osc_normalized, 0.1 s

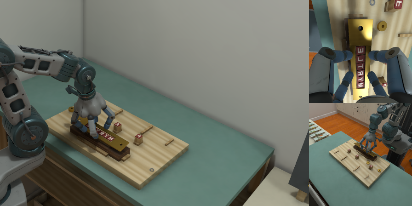R 485 25 95, 25 4 -97, 79 -58 18, 59, tips 0 -39 157, 39 0 157, 0 39 157, -39 0 157. Camera -205 -935 956, 61 59 -53, 74 -67 10

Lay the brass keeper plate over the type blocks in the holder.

[0.008, 0.003, -0.006, -0.024, 0.108, 0.000, 0.45, 0.000, 0.000, 0.000, 0.000, 0.000, 0.000, 0.000, 0.000, 0.000, 0.000, 0.000, 0.000]
